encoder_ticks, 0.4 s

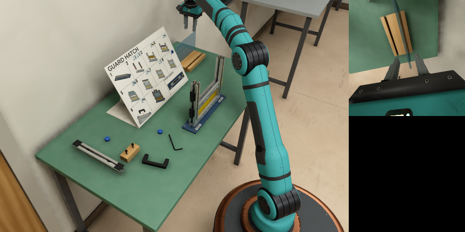R joints 33 32 52 0 95 55, 820 -488 185, 0 0 -100, 100 3 0, 40. Camera 17 824 977, 41 -60 -68, -82 -57 0
2421,2416,2643,2050,3130,2679,40

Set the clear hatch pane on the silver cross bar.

2396,2377,2761,2050,3049,2704,40
